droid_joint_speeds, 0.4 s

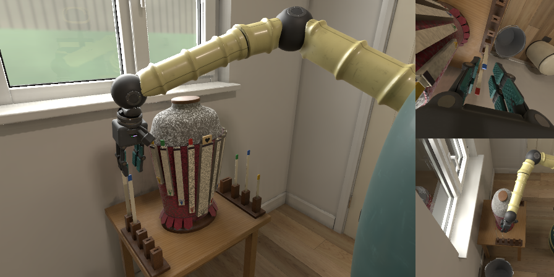R joints 118 -3 66 85 -73 -67 81, 730 279 294, 25 0 -97, -2 100 0, 30. Torso joints 430. Base. Camera 57 496 627, 75 -56 -35, -60 -80 0

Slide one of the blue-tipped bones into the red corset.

[-0.10, -0.03, -0.09, 0.04, -0.11, 0.12, 0.09, 0.78, 0.003, 0.000, 0.000, 0.000]
